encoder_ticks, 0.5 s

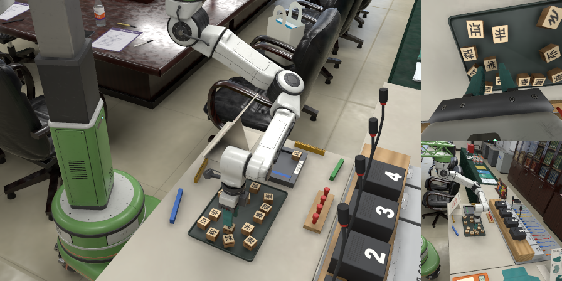R joints 17 68 102 93 -67 -80 -92, 487 -415 65, 0 0 -100, 38 93 0, 33. Torso joints 485. Base. Camera 429 -1313 1042, -1 80 -61, 100 3 3
2240,2823,3209,3105,1281,1138,1003,33,485,0,0,2048

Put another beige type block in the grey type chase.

2244,2816,3210,3097,1287,1141,999,33,485,0,0,2048
